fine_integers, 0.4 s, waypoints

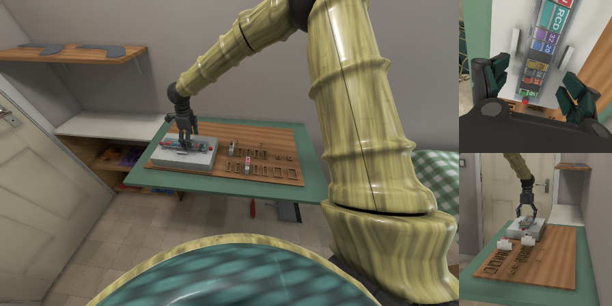R 730 54 132, 0 0 -100, 94 -34 0, 91. Base. Head -12 46. Camera 129 -16 627, 68 -14 -72, -21 -98 0
73025,5432,13212,25733,17977,29,9113,0,0,0,-2089,8023

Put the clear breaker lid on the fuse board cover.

70059,2261,19880,25645,17966,99,8962,9,3,0,-2086,8021
